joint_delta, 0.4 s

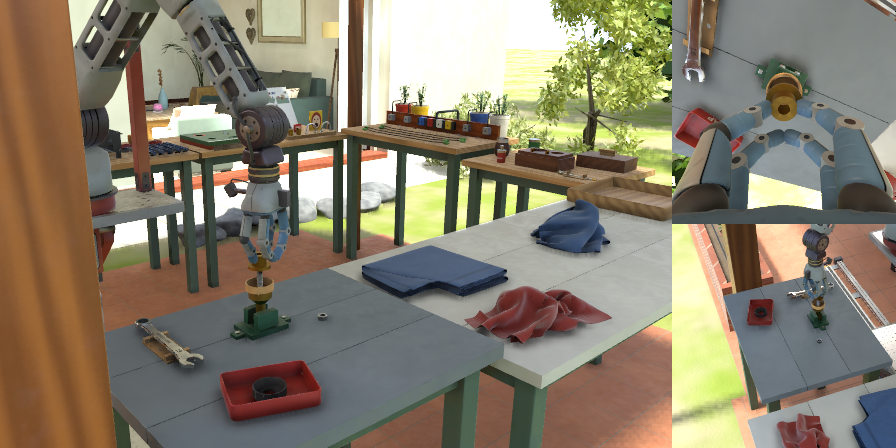R joints -20 37 109 0 34 -94, 687 184 165, 1 0 -100, -41 91 0, 22, tips 18 -19 146, 18 20 146, -18 6 142, -18 -6 142. Torso joints 556. Camera 1692 -491 590, -73 62 -29, 65 76 0

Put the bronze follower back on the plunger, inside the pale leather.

R500512500500489500486t500515494i498479492m500493497r500507497
